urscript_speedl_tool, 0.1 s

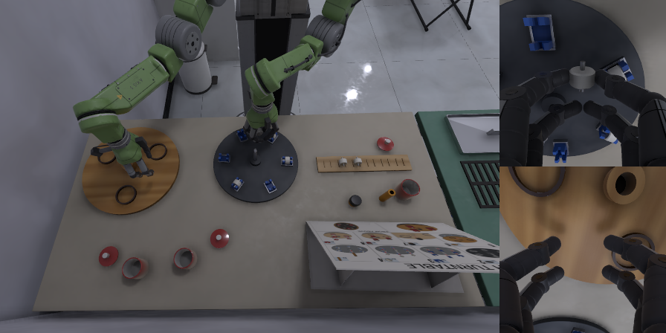R -362 690 341, 0 100 0, -28 0 96, 43, tips 18 -30 147, 18 30 147, -18 29 146, -18 -30 146. L 19 700 453, 0 100 -1, 92 0 39, 21, tips 18 18 147, 18 -20 147, -18 -8 143, -18 9 143. Base. Camera 774, -3 90 43, 100 3 0

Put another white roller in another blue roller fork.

speedl(in_tool([0.000, 0.000, 0.000, 0.00, 0.00, 0.00]), a=5) # right
rq_move(167) # right
set_thumb([0.000, 0.000, 0.000]) # right
set_index([0.000, 0.000, 0.000]) # right
set_middle([0.000, 0.000, 0.000]) # right
set_ring([0.000, 0.000, 0.000]) # right
speedl(in_tool([0.099, -0.125, 0.016, -0.04, -0.03, -0.19]), a=5) # left
rq_move(243) # left
set_thumb([0.000, 0.010, 0.000]) # left
set_index([0.000, 0.000, 0.000]) # left
set_middle([0.000, -0.010, 0.001]) # left
set_ring([0.000, 0.000, 0.000]) # left
set_base([0.000, 0.000, 0.00])
